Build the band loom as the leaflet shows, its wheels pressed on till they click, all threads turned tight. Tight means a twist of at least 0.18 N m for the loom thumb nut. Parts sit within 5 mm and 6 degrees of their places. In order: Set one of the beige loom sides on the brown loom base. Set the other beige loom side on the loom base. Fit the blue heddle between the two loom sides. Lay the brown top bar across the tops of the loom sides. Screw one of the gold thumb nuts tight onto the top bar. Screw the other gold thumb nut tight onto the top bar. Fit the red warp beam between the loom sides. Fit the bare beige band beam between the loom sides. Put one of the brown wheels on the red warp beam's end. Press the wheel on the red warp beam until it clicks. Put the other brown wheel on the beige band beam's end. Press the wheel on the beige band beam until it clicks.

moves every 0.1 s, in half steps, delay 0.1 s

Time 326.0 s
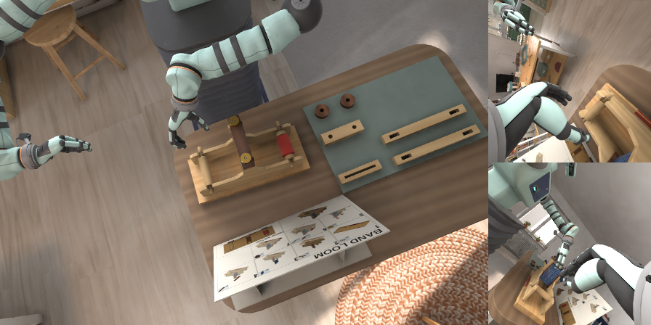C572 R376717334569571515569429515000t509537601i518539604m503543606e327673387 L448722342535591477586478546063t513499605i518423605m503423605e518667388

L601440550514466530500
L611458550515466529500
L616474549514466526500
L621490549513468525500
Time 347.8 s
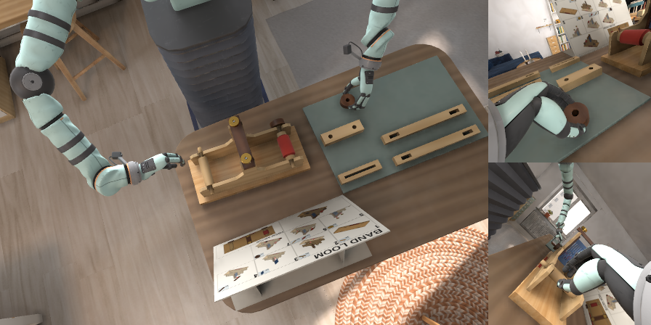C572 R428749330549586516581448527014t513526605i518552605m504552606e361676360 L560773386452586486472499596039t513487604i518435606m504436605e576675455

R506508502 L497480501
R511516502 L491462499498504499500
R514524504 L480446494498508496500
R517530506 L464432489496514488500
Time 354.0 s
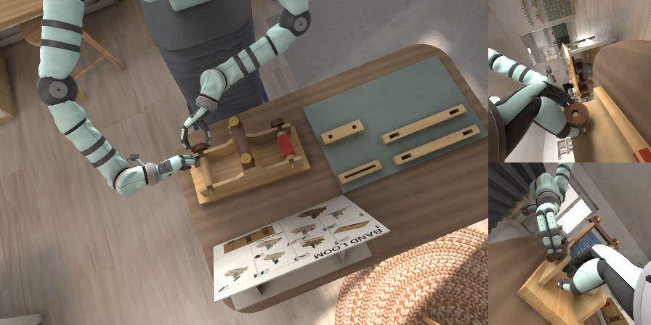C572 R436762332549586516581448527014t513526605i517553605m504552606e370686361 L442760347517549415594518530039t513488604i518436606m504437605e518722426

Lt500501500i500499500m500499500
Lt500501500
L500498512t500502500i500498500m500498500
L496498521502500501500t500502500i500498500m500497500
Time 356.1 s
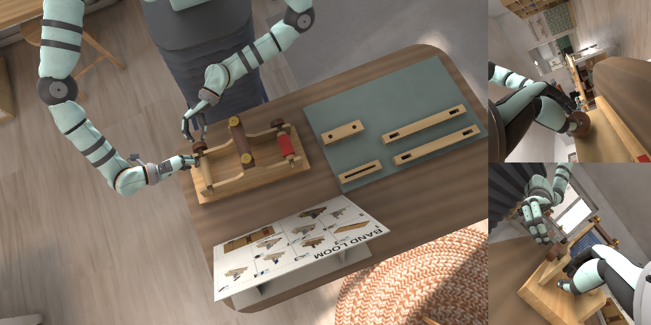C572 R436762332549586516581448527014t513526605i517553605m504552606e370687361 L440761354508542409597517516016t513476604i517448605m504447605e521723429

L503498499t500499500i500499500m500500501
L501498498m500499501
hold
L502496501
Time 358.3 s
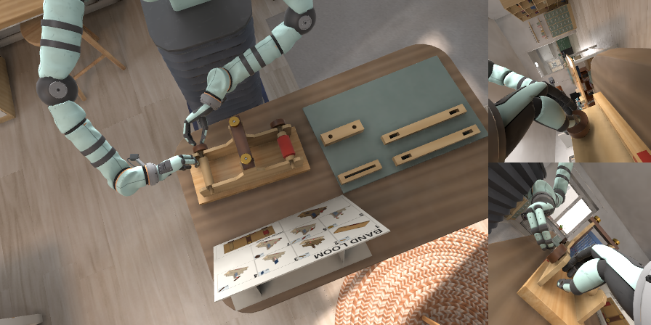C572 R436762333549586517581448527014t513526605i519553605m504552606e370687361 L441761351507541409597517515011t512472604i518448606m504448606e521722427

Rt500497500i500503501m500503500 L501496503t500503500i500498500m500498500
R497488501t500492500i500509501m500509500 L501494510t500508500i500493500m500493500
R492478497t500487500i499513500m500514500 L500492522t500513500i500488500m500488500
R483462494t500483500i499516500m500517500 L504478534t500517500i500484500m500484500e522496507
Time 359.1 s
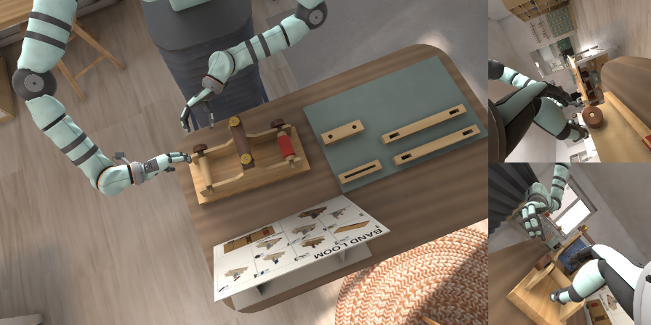C572 R429748329549586516581449527058t513504605i518574605m504575605e362677360 L445750360507542409597517515057t512495605i518426606m504426605e530720430

R474414495e470432502 L541428510
R484434499e475458505 L528448504
R492460502e484480506 L518468502
R496480502e497490501 L509484501
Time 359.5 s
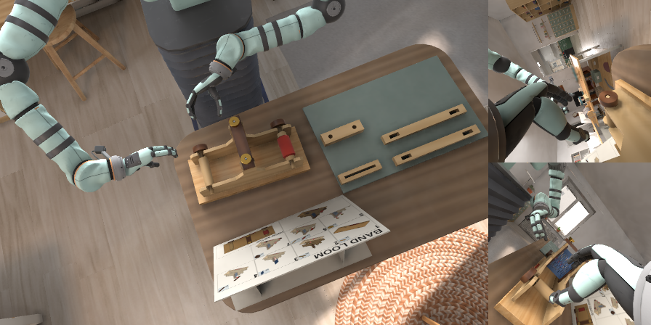C572 R424732328549586516581449527060t513503605i518575605m504576605e354663361 L452737363507542409597517515060t512497605i518425605m504425605e540713429

hold
hold
hold
hold
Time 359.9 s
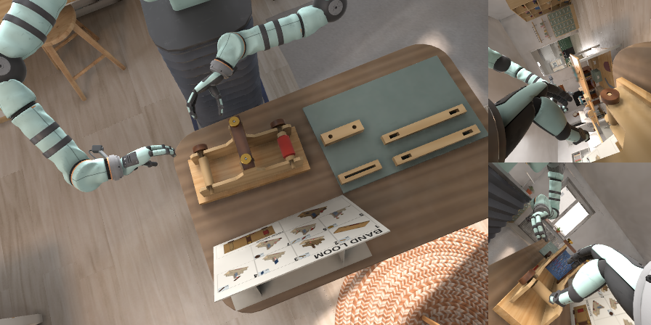C572 R423731328549586516581448527060t513502605i518575605m504576605e354662361 L453736362507541409597517515060t512497605i518425605m504425605e542712429

L501496503
hold
hold
hold
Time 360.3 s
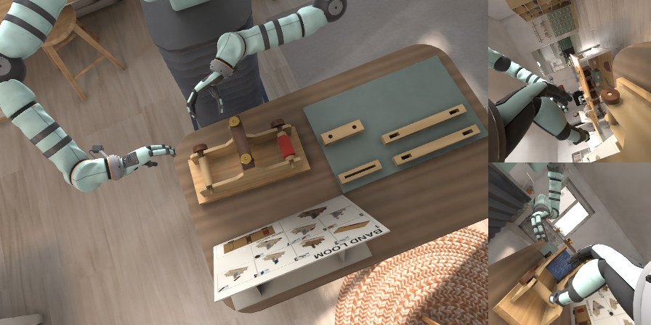C572 R424731328549586516581448527060t513502605i518575605m504576605e354662361 L453736362507541409597517515060t512497605i518425605m504425605e542712429

R501496503
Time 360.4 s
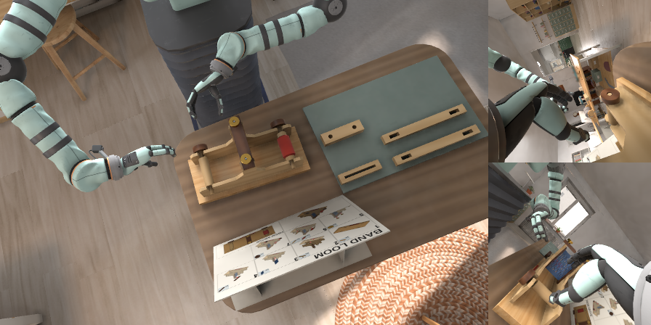C572 R424731328549586516581448527060t513502605i518575605m504576605e354662361 L453736362507541409597517515060t512497605i518425605m504425605e542712429

done
